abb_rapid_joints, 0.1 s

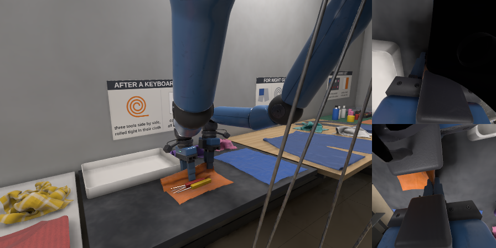R joints -10 20 69 9 -95 -80, 518 -105 39, -14 14 -98, 99 1 -13, 6. L joints -25 29 52 4 -88 -66, 516 -1 22, -14 0 -99, -99 1 14, 42. Torso joints 767. Base. Camera -127 381 388, 84 -50 -20, -51 -86 -4
T_ROB_R: MoveAbsJ [-9.6,19.8,68.9,9.3,-95.0,-80.3], vmax, fine, tool0;
T_ROB_R: g_MoveTo 6.3;
T_ROB_L: MoveAbsJ [-24.8,28.8,51.9,3.5,-88.0,-66.0], vmax, fine, tool0;
T_ROB_L: g_MoveTo 42.4;
Set_torso [766.7];
Set_base [0.0,0.0,0.0];

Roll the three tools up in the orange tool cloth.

T_ROB_R: MoveAbsJ [-9.6,20.0,68.6,9.3,-94.9,-80.4], vmax, fine, tool0;
T_ROB_R: g_MoveTo 7.1;
T_ROB_L: MoveAbsJ [-24.7,29.0,51.5,3.5,-87.8,-66.0], vmax, fine, tool0;
